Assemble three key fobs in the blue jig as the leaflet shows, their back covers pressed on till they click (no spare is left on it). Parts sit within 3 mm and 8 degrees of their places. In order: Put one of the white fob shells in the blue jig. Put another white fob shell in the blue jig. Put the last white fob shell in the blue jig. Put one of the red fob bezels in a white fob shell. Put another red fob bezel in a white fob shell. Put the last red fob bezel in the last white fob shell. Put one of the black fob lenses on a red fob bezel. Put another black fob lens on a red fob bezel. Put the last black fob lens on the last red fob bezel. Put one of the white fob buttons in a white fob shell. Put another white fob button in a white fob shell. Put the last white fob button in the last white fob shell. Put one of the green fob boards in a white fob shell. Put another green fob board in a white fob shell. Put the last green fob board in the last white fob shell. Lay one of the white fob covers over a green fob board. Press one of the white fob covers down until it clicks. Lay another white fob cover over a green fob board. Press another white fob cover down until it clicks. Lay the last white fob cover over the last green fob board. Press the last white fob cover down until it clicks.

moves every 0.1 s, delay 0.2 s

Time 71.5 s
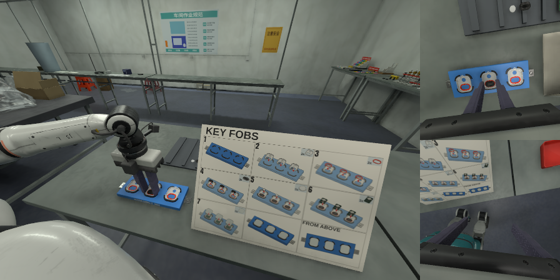C534 R575552252500600500585500447128e620508197 L450607325500600500598500478032e381545296

L495483516500503500500
L492485531500506500500
L498491544500509500500
L510498551500510500500
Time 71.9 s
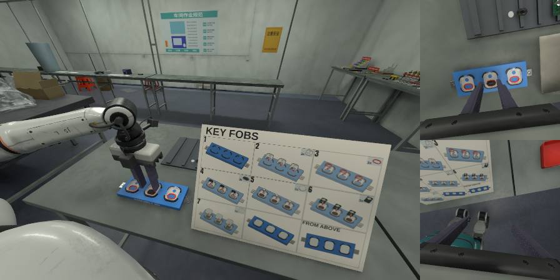C534 R575552252500600500585500447128e620508197 L449602328500600500597500476039e382545297

L526500549500510501500e533472537
L540500542501510501500e541469539
L550499534501510500500e547473537
L554501525501511499500e548480532
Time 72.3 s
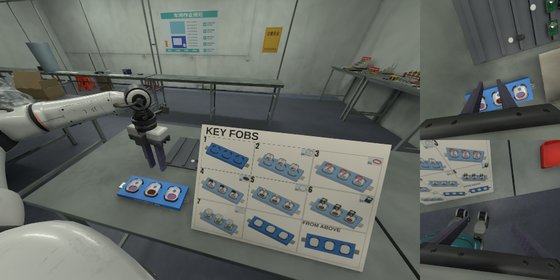C534 R575552252500600500585500447128e620508197 L454600349500600499593500462039e391536309

L552502519501510499500
L547502513501509500500
L538505510501508499500
L528508507501507499500
